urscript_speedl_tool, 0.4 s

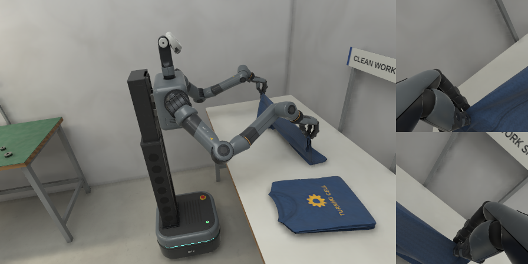R 483 667 1013, 20 98 4, 97 -20 15, 0, tips 16 37 125, 24 52 125, 6 53 125, -13 48 121. L 396 665 1607, 20 98 3, -97 20 -14, 1, tips 16 -36 125, 24 -52 125, 6 -53 126, -13 -48 121. Base. Camera 1655, -5 51 86, 99 11 0

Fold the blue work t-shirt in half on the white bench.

speedl(in_tool([-0.002, 0.096, -0.041, -0.14, -0.03, 0.01]), a=5) # right
rq_move(253) # right
set_thumb([0.000, 0.000, 0.000]) # right
set_index([0.000, 0.000, 0.000]) # right
set_middle([0.000, 0.000, 0.000]) # right
set_ring([0.000, 0.000, 0.000]) # right
speedl(in_tool([0.002, -0.101, -0.041, 0.14, 0.01, 0.00]), a=5) # left
rq_move(255) # left
set_thumb([0.000, 0.000, 0.000]) # left
set_index([0.000, 0.000, 0.000]) # left
set_middle([0.000, 0.000, 0.000]) # left
set_ring([0.000, 0.000, 0.000]) # left
set_base([0.000, 0.000, 0.000])
